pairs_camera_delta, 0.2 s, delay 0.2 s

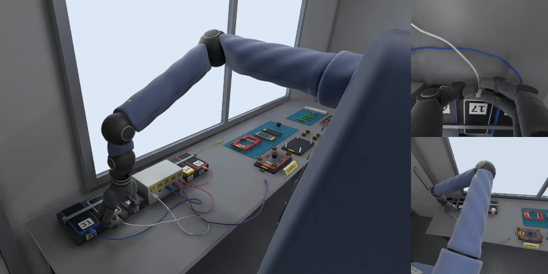R -295 283 895, -20 83 52, -66 28 -70, 1, tips 0 -14 159, 15 8 159, -15 13 161. Base. Camera 707, 4 -90 -44

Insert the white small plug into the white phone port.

position x=-2 y=+1 z=+2 rotation rx=+0.0 ry=+0.0 rz=+0.1 grip=-1 thumb thumb_x=+0 thumb_y=+6 thumb_z=-3 index index_x=+0 index_y=-2 index_z=-1 middle middle_x=+0 middle_y=-6 middle_z=-3 | base forward=+0 left=+0 turn_left=+0.0
